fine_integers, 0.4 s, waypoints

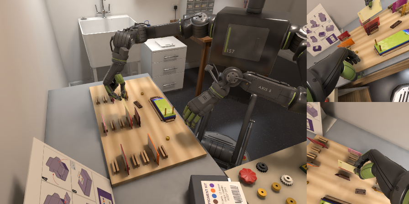R 511 -380 148, -3 42 -91, 71 -64 -31, 0, tips 15 40 124, 23 53 125, 6 53 125, -10 43 56, -22 42 51. L 430 -89 88, -9 -11 -99, -80 61 0, 35, tips 15 -22 125, 21 -71 125, 4 -72 126, -12 -73 122, -27 -75 109. Base. Camera 1046 66 618, -71 -39 -59, -48 88 0
51062,-38040,14774,-25171,-10496,-1932,0,1476,3954,12359,2304,5304,12486,606,5292,12508,-1005,4330,5575,-2180,4164,5068,42992,-8872,8814,13361,-26948,922,3488,1458,-2165,12457,2094,-7149,12525,409,-7159,12579,-1244,-7272,12164,-2721,-7482,10907,0,0,0

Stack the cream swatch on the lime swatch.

46287,-33777,14492,-22065,-7993,957,0,1643,5091,11941,2197,4778,12277,553,4690,12210,-1035,4287,5582,-2140,4163,5064,42974,-8874,8825,13359,-26950,926,3515,1467,-2134,12462,2091,-7180,12566,411,-7153,12583,-1247,-7304,12167,-2714,-7468,10907,-5,-8,4
